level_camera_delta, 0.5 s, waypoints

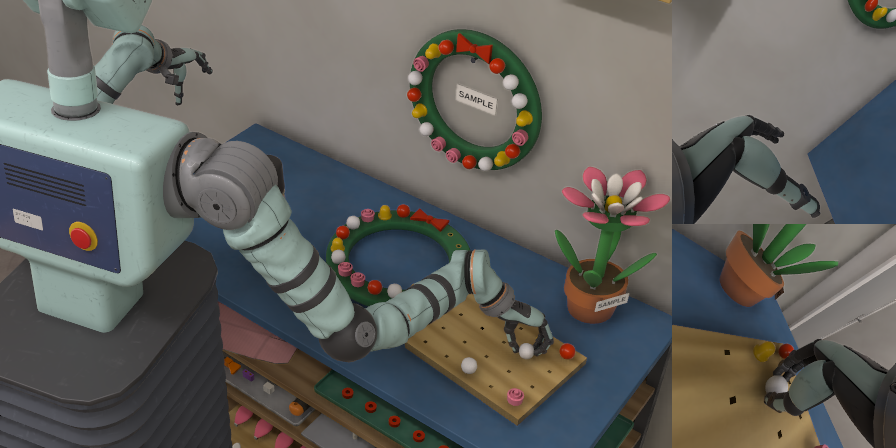R 346 1294 1248, 9 99 -11, 99 -11 -13, 22, tips 13 21 104, 20 54 105, 5 56 105. L -293 1051 1757, 14 97 22, -53 26 -81, 81, tips 13 10 103, 18 -89 104, 3 -90 105. Base. Camera 2021, 0 63 78, 100 0 0

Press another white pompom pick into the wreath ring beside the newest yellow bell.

R491452527500500500481t501516496i499491497m499491498 L500500501500500500500 B500500500
